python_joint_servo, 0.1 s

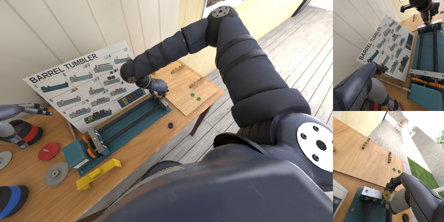R joints 100 21 -116 102 88 -103 169, 476 -158 922, 0 0 -100, -1 -100 0, 20, tips 17 28 124, 24 63 125, 7 62 125, -10 43 56, -22 41 51. L joints 65 87 -54 129 88 -63 13, 429 301 1041, 0 0 -100, -87 50 0, 96, tips 15 12 123, 21 -106 124, 4 -106 125, -13 -107 122, -28 -104 102. Torso joints 690. Base. Camera 111 -30 1387, 47 -22 -85, -43 -90 0
right.servo_j([1.754, 0.365, -2.026, 1.773, 1.542, -1.796, 2.946])
right.gripper.move(0.020)
right.move_thumb(0.017, 0.028, 0.124)
right.move_index(0.024, 0.063, 0.125)
right.move_middle(0.007, 0.062, 0.125)
right.move_ring(-0.010, 0.043, 0.056)
right.move_little(-0.022, 0.041, 0.051)
left.servo_j([1.128, 1.522, -0.950, 2.244, 1.533, -1.092, 0.221])
left.gripper.move(0.096)
left.move_thumb(0.015, 0.012, 0.123)
left.move_index(0.021, -0.106, 0.124)
left.move_middle(0.004, -0.106, 0.125)
left.move_ring(-0.013, -0.107, 0.122)
left.move_little(-0.028, -0.104, 0.102)
torso.move(0.690)
base.move(0.000, 0.000, 0.000)

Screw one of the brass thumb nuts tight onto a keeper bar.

right.servo_j([1.757, 0.348, -2.040, 1.724, 1.608, -1.789, 2.995])
right.gripper.move(0.005)
right.move_thumb(0.019, 0.047, 0.118)
right.move_index(0.022, 0.053, 0.122)
right.move_middle(0.006, 0.053, 0.121)
right.move_little(-0.021, 0.041, 0.052)
left.servo_j([1.128, 1.520, -0.950, 2.242, 1.533, -1.093, 0.220])
